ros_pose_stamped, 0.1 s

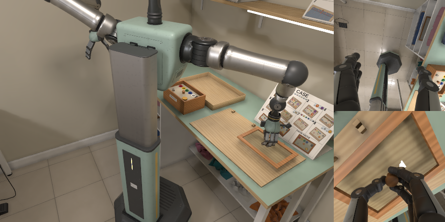R 278 -577 71, -10 -5 -99, -88 -46 11, 13, tips 0 -12 142, 23 6 144, 0 19 147, -23 6 144. L 198 525 370, 1 0 -100, 90 -43 1, 126, tips 0 76 145, 23 -74 147, 0 -74 147, -23 -74 147. Base. Camera -831 -583 917, 72 41 -56, 51 -86 2
right_pose: {position: {x: 0.2780, y: -0.5773, z: 0.0711}, orientation: {x: 0.854, y: -0.518, z: -0.031, w: 0.047}}
right_gripper: {position: 0.0134}
right_thumb: {thumb_x: 0.0000, thumb_y: -0.0125, thumb_z: 0.1424}
right_index: {index_x: 0.0230, index_y: 0.0061, index_z: 0.1439}
right_middle: {middle_x: 0.0000, middle_y: 0.0186, middle_z: 0.1468}
right_ring: {ring_x: -0.0230, ring_y: 0.0056, ring_z: 0.1440}
left_pose: {position: {x: 0.1985, y: 0.5251, z: 0.3703}, orientation: {x: 0.846, y: 0.533, z: 0.002, w: 0.002}}
left_gripper: {position: 0.1261}
left_thumb: {thumb_x: 0.0000, thumb_y: 0.0757, thumb_z: 0.1449}
left_index: {index_x: 0.0230, index_y: -0.0741, index_z: 0.1465}
left_middle: {middle_x: 0.0000, middle_y: -0.0741, middle_z: 0.1465}
left_ring: {ring_x: -0.0230, ring_y: -0.0741, ring_z: 0.1465}
base: {forward: 0.0000, left: 0.0000, turn_left: 0.000}

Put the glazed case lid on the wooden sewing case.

right_pose: {position: {x: 0.2857, y: -0.5643, z: 0.1153}, orientation: {x: 0.853, y: -0.518, z: -0.031, w: 0.047}}
right_gripper: {position: 0.0004}
right_thumb: {thumb_x: 0.0000, thumb_y: -0.0058, thumb_z: 0.1400}
right_index: {index_x: 0.0230, index_y: 0.0041, index_z: 0.1439}
right_middle: {middle_x: 0.0000, middle_y: 0.0065, middle_z: 0.1426}
right_ring: {ring_x: -0.0230, ring_y: 0.0043, ring_z: 0.1441}
left_pose: {position: {x: 0.1979, y: 0.5255, z: 0.3702}, orientation: {x: 0.846, y: 0.533, z: 0.001, w: 0.003}}
base: {forward: 0.0001, left: -0.0002, turn_left: 0.000}
